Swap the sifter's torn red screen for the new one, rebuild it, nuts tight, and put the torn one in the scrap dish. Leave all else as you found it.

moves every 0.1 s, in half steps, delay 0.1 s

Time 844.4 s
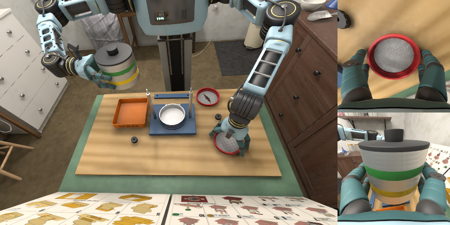C554 R449578353598505483483500401105t519441631i519561632m481560632r481440632e370559434 L545642316500600500574500433112t519565631i519436631m481435631r481564631e581565380

Lt500488500
Lt500499501i500503501m500502501r500498501
Lt500495503i500512504m500510504r500491504
Lt500489504i500521505m500520505r500482505
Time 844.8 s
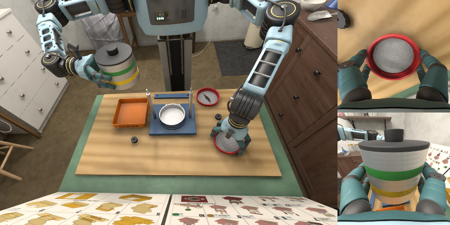C554 R449578353598505483483500401105t519441631i519561632m481560632r481440632e370559434 L545642316500600500574500433104t519560631i519440631m481440632r481560632e581565380

L502496504t500487503i500522504m500521504r500479504
L502478506m500519504
L503456516
L505434550498502500500
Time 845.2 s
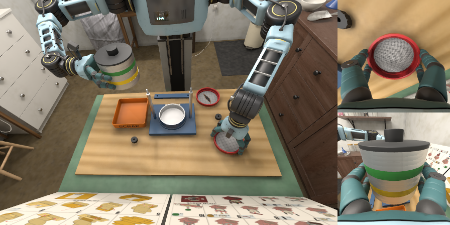C554 R449578353598505483483500401105t519441631i519561632m481560632r481440632e370559434 L545639317500600500574500433102t519559632i519441632m481441633r481559632e583563381

L506426592500506500500m500519503
L498430624500510500500
Re502500496 L481440641502512502500e571462550
L453454641502514502500
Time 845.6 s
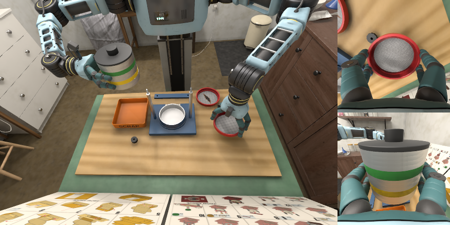C554 R450578353598505483483500401105t519441631i519561632m481560632r481440632e370559434 L544627335500600498571499430102t519559632i519441632m481441633r481559632e598556389

L428466633502514500500
L403478620504514500500
L388484609504514500500
L378488602504516502500
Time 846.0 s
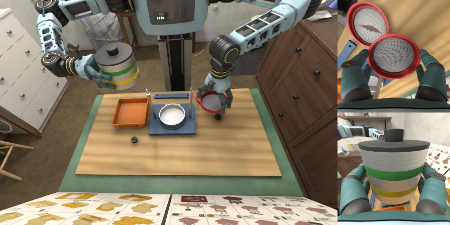C554 R450578353598505483483500401105t519441631i519561632m481560632r481440632e370559434 L529622356500600499565499424102t519559632i519441632m481441633r481559632e597553389

L374490600502516502500e417490449
L372490598502516502500e403492448
L371492592502514500500
L382494565502510502500
